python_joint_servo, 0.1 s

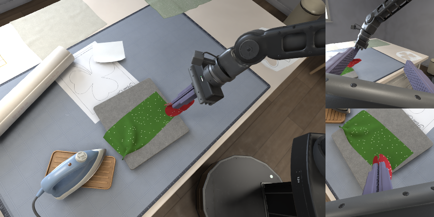R joints -43 24 -62 111 38 31 119, 587 -270 101, 49 16 -86, 26 -96 -2, 2. L joints -87 -47 -85 131 26 48 67, 389 50 269, 8 -99 -7, -98 -7 -17, 110. Torso joints 595. Camera 672 -9 637, -7 -41 -91, -99 -5 10
right.servo_j([-0.743, 0.418, -1.086, 1.932, 0.669, 0.534, 2.083])
right.gripper.move(0.002)
left.servo_j([-1.511, -0.813, -1.477, 2.293, 0.458, 0.839, 1.166])
left.gripper.move(0.110)
torso.move(0.595)

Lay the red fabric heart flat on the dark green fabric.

right.servo_j([-0.560, 0.482, -0.921, 1.792, 0.744, 0.631, 1.917])
right.gripper.move(0.000)
left.servo_j([-1.511, -0.813, -1.478, 2.293, 0.457, 0.840, 1.166])
